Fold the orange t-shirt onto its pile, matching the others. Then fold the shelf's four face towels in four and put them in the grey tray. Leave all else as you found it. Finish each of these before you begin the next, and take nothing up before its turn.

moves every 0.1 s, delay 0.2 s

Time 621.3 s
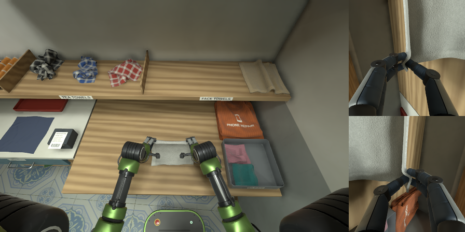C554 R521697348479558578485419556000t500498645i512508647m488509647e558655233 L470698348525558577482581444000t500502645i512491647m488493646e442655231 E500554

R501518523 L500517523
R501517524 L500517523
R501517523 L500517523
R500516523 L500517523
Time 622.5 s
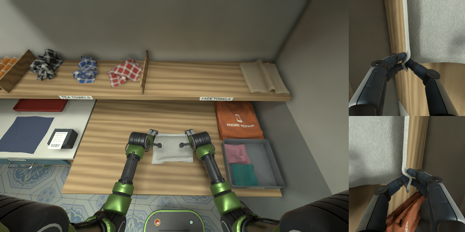C555 R521711366479558578484419556000t500498645i512508647m488509647e553655249 L470711366525558577482581444000t500502645i512491647m488493646e446656248 E500554

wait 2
R500497499 L500497499
R500495499 L500494500
R500491500 L500490500
R499488501 L500487501
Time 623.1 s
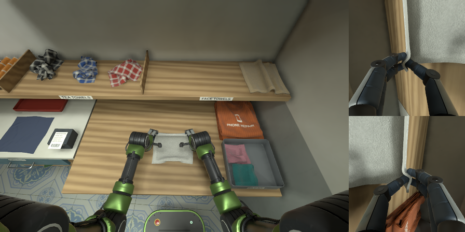C555 R521711366479558578484419556000t500498645i512508647m488509647e553655250 L470711367525558577482581444000t500502645i512491647m488493646e446656248 E500554

R499484502501500501500 L500483502
R499482503 L500480504
R500480504 L500479505500499500500
R500479505 L500479506
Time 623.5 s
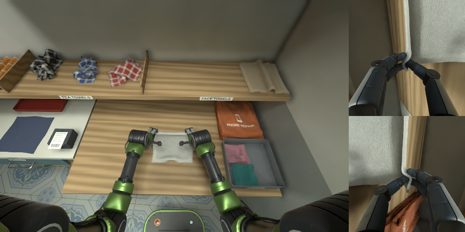C555 R521706367479558579485418556000t500498645i512508647m488509647e553655250 L470706367525558577482581444000t500502645i512491647m488493646e446656249 E500554

R500480507 L500481507
R500483506 L500483506
R501487505 L500486506
R501490504 L500490504
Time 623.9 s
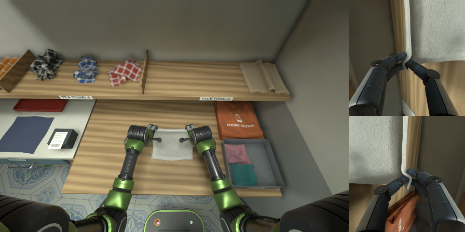C555 R521700369478558579485418556000t500498645i512508647m488509647e553655252 L470700370524558578483581444000t500502645i512491647m488493646e446655251 E500554

L500494502
hold
hold
hold
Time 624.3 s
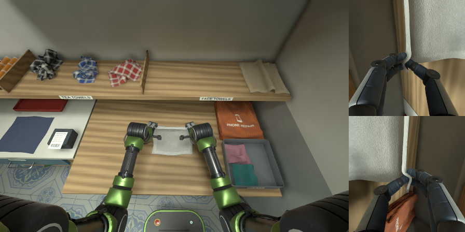C555 R521698370478558579485418556000t500498645i512508647m488509647e552655253 L470698371524558578483581444000t500502645i512491647m488493646e446655252 E500554

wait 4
R500501501 L500501501
R500503503 L500503503
R500507506 L500507506
R500510508 L500510508501501500500
R501514510 L501514510
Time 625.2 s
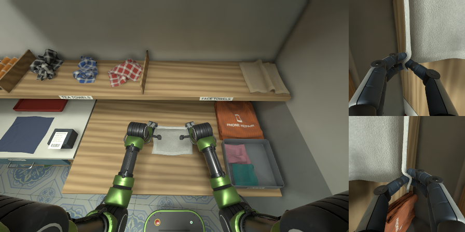C555 R521699371479558579485418556000t500498645i512508647m488509647e552655254 L470699372524558578483581444000t500502645i512491647m488493646e446655253 E500554

R501518510499500499500 L501518510
R501521509 L501521509
R501523508 L501523508
R501523505 L501523506
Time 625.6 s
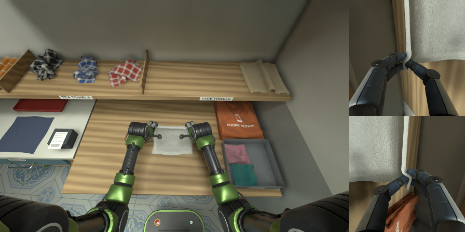C555 R521704375479558579485419556000t500498645i512508647m488509647e551655257 L470704375525558578482582445000t500502645i512491647m488493646e447655256 E500554

R501522502 L501521502
R501518495 L500518495
R501515488 L500515488
R501512480 L500513480
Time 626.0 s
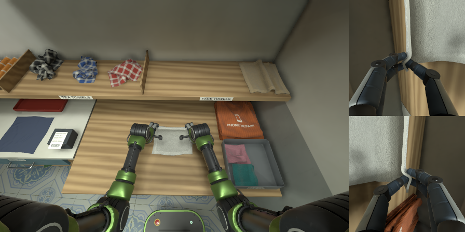C555 R520713378479558578484419556000t500498645i512508647m488509647e551656260 L470713378524558578483582445000t500502645i512491647m488493646e447656259 E500554

R501511475 L500511475
R501511473 L500510473
R501511474 L500512473
R501513476 L500513476
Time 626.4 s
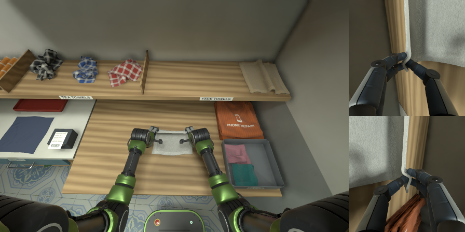C555 R521717372479558578484419556000t500498645i512508647m488509647e552657254 L470717372524558578483582445000t500502645i512491647m488493646e446657253 E500554

R500514478 L500515478499500500500
R500516479499500500500 L500516480
R500516480 L501516480
R501517480 L501517480499500501500
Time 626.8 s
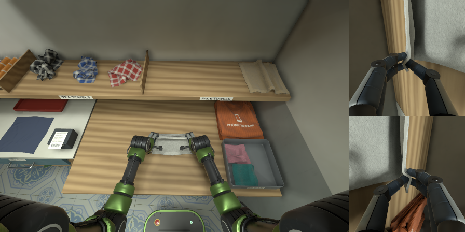C555 R522720364479558578485419556000t500498645i512508647m488509647e554656248 L471720364525558578482581445000t500502645i512491647m488493646e445656246 E500554

R501517481499500500500 L500517480
R501517480498500500500 L500517481498500501500
R500516481498500499500 L500516481
R500515483498500499500 L500515483498500501500
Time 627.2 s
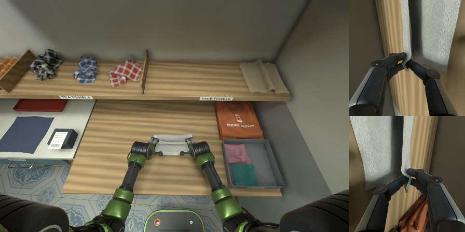C555 R522725357479559578484420557000t500498645i512508647m488509647e555656244 L471725358524559577482581444000t500502645i512491647m488493646e445656242 E500554

R500514485498500499500 L500513486498500501500
R500511488 L500510489
R500507491 L500508491
R500504494499500500500 L500505494499500500500
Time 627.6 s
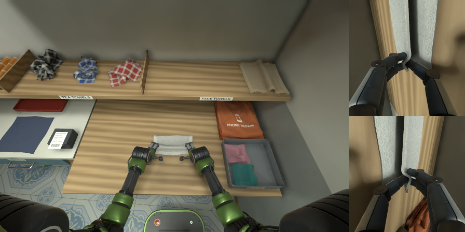C555 R522730352480561576484421559000t500498645i512508647m488509647e555656242 L471730353524561576481579442000t500502645i512491647m488493646e444656240 E500554

hold
hold
hold
hold
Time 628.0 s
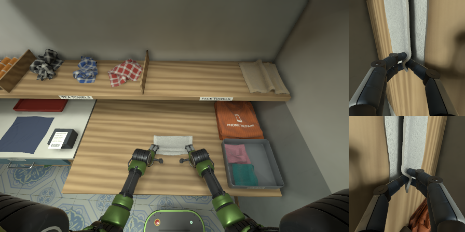C555 R522732351480562576484422560000t500498645i512508647m488509647e556656241 L471732351524562575481579441000t500502645i512491647m488493646e444656240 E500554

L500499498
R500500498 L500499497
R500500496 L500500495
R501500494 L500500494
R501500494 L500500493
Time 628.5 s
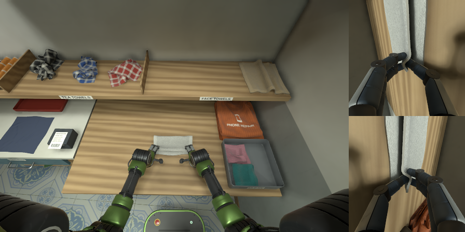C555 R522732350480562576484422560000t500498645i512508647m488509647e556656241 L471732351524562575481578441000t500502645i512491647m488493646e444656239 E500554

R501501494 L500500493
R501501494 L500500494
L500500495
hold
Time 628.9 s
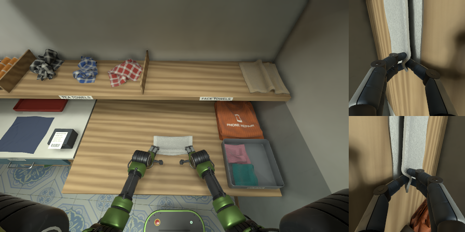C555 R522732349480562576484422560000t500498645i512508647m488509647e556656240 L471732349524562575481579441000t500502645i512491647m488493646e444656238 E500554

hold
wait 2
R500498498t500529479i500474486m500474486 L500499498t500471479i500526485m500523488
R500497497t500511491i500489493m500488493 L500498497t500489491i500512493m500509495
R500497496t500490499i500505498m500505498 L500497497t500510499i500495498m500493500
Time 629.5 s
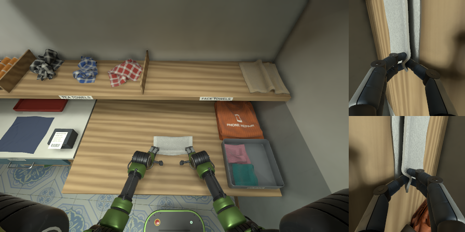C555 R522733348480562576484422560000t500498645i512508647m488509647e556656239 L471732348524562575481579441000t500502645i512491647m488493646e444656237 E500554

R500497496t500482501i500512500m500511500 L500496497t500518501i500489500m500487501
R500497497t500480502i500513501m500513501 Lt500520501i500487500m500484502
R500497498t500486501i500510501 L500497497t500514501m500490501
R500498497t500495500i500504500m500504500 L500498496t500505500i500496500m500497500
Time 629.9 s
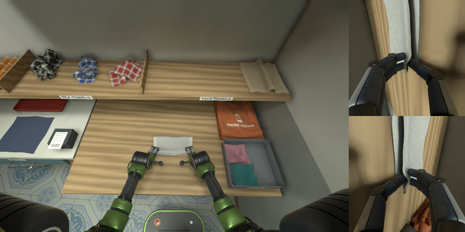C555 R522732347480562576484422560011t500486645i512514646m488514646e557656238 L471732348524562575481578441011t500514645i512486646m488486646e443656236 E500554

R500499495t500501500 L500498494t500499500
R500499491i500499500m500499500 L500499492t500498500m500501500
R500499489t500501500 L500499489i500501500
R500499486 L500499487
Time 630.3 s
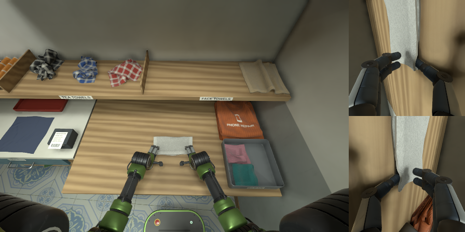C555 R522731347480562576484422560025t500478645i512521647m488520646e557656237 L471731347524562575481578441025t500522645i512479646m488480646e443655235 E500554

R500499485 L500499485
R500499484 L500499484
R500499484 L500499484
R500498484 L500498484
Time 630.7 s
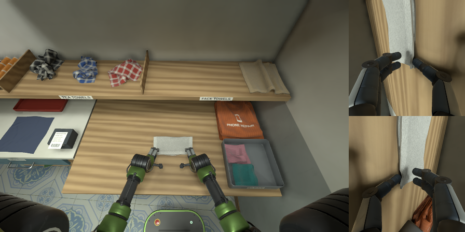C555 R522731343480562576484422560024t500479645i512520647m488520646e559655233 L471731343524562575481578441024t500521645i512480646m488480646e442655231 E500554

R500496484 L500497484
R500495484 L500495484
R500493486 L500493486
R500494490 L500494490
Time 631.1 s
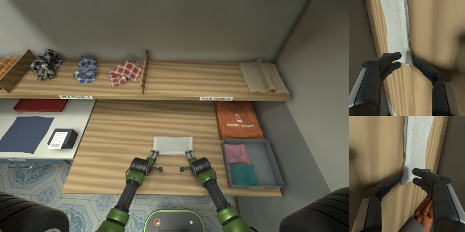C554 R522731338480562576484422560024t500479645i512520647m488520646e560655229 L471731338524562575481578441024t500521645i512480646m488480646e441654227 E500554

R500496494 L500496494
hold
hold
hold
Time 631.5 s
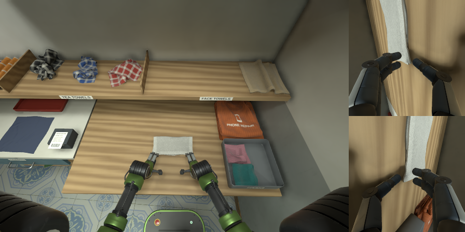C554 R522729335480562576484422560024t500479645i512520647m488520646e561654227 L471729335524562575481578441024t500521645i512480646m488480646e440654225 E500554

R502498498500498500500t500496500i500504500m500505500 L499498499498502500500t500505500i500495500m500495500
R505497497499496500500t500487500i500513500m500513500 L498496498497504501500t500513500i500487500m500487500
R508494495498493499500t500480500i500521500m500521500 L496493498495508502500t500519500i500481500m500481500
R511492494498490499500t500482500i500519500m500518500 L495492498494511504500
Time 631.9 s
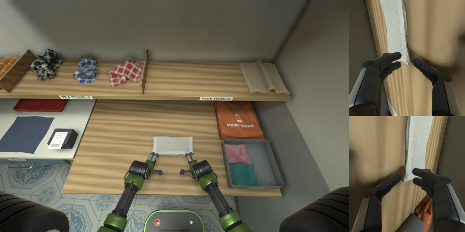C554 R522729335479562575483422560028t500477645i512521647m488522647e562654227 L471729335524563574481578440028t500523645i512478646m488478646e440654224 E500554

R515490493497486498500m500512500 L494490498492514505500
R517489493497483498500 L492489498490517506500
R519487494497482498500 L492488499489519506500
R520487494496481498500 L491489499488519507500
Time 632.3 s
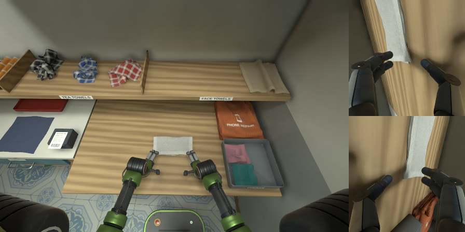C554 R526727333471565571475424560066t500458646i512541647m488541647e560654224 L469726334530569566470573438061t500540645i512462646m488462646e442654227 E500554

R520487495496481498500 L492490501488519507500
R520487497496481498500 L493491501489519507500
R520488499497482498500 L493493503490520508500
R520488500497482497500 L493495504492520509500
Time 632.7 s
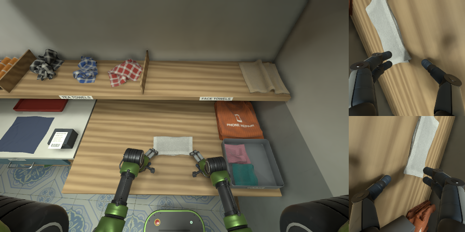C554 R532723331459568560461427556068t500457646i512542647m488542647e557654224 L467723334537579549452562438062t500540645i512461646m488461646e444655234 E500554

R519488502498482497500 L493496506493520510500
R519488503498482497500 L493496509493520511500
R519488504498482497500 L493496513494520511500
R519488505498482497500 L493496515494520512500
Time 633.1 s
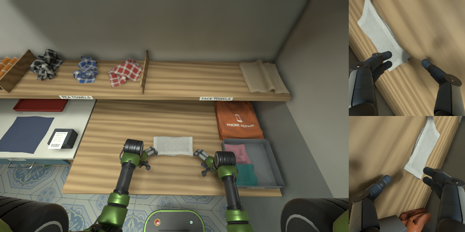C554 R538719331450571549449430549068t500457646i512542647m488542647e555655228 L464722335538586533433551446062t500540645i512461646m488461646e445656242 E500554

R519488505498482497500 L494497516494520511500
R520488506498482497500 L495497517494520511500
R520488506498482497500 L496497517494521511500
R520487507498482497500 L497497517494521511500
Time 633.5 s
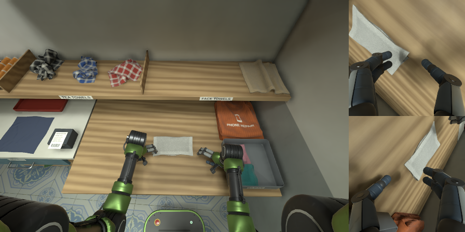C555 R544715333443574537438432539068t500457646i512542647m488542647e554655234 L462721340533592519417538459062t500540645i512461646m488461646e446655252 E500554

R521487509499482497500 L498498516495520511500
R521487509499481498500 L499500514496518511500
R522487512499479498500 L501504512497517511500
R523486514499478498500 L502507511498515511500
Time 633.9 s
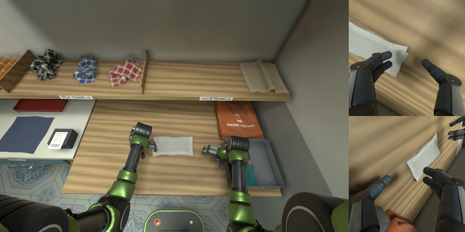C555 R550712335439576523429435527068t500457646i512542647m488542647e555656243 L461721345525597506406525478062t500540645i512461646m488461646e448654261 E500554

R522487515500479498500 L502510510499513510500
R519489514500482499500 L503510508500511509500
R515491512500485499500 L502509505500509507500
R511493509500489499500 L502507503500507505500
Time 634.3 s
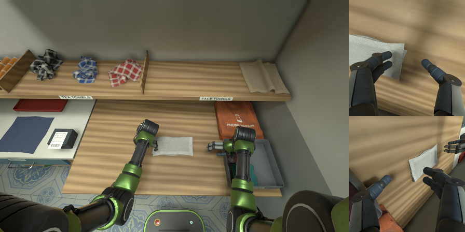C555 R557708339437577508423436510068t500457646i512542647m488542647e558655253 L461723348514599501401514493062t500540645i512461646m488461646e451652267 E500554

R507495505500493499500 L501505502
hold
hold
hold
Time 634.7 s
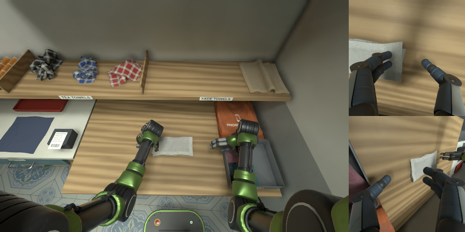C555 R560708343437578500422437501068t500457646i512542647m488542647e559656259 L461728350508600499400508500062t500540645i512461646m488461646e451654269 E500554

hold
B503497500
B511488500
B520478501
